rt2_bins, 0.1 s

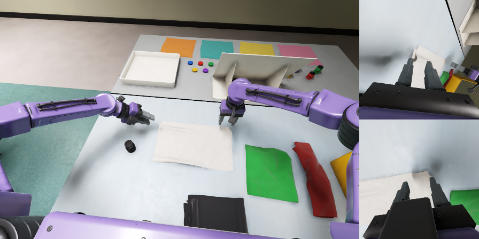R 572 -171 65, 0 0 -100, 1 -100 0, 49. L 544 193 72, 25 -66 -71, 24 -67 70, 28. Base. Head 6 54. Camera 122 7 685, 58 6 -81, 10 -100 0

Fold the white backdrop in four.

0 128 128 129 128 128 128 122 128 128 128 128 128 128 178 128 128 128 128 128
